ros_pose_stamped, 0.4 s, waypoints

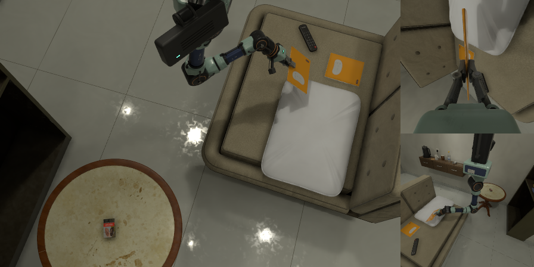R -182 378 610, -7 75 -66, 6 -66 -75, 4. Base. Camera 810 218 2245, -32 -9 -94, -28 96 0
pose: {position: {x: -0.1822, y: 0.3775, z: 0.6101}, orientation: {x: -0.910, y: -0.041, z: 0.018, w: 0.413}}
gripper: {position: 0.0045}
base: {forward: 0.0000, left: 0.0000, turn_left: 0.000}

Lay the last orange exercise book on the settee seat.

pose: {position: {x: -0.3258, y: 0.3596, z: 0.5363}, orientation: {x: -0.887, y: -0.201, z: 0.094, w: 0.404}}
gripper: {position: 0.0000}
base: {forward: 0.0002, left: 0.0000, turn_left: 0.000}
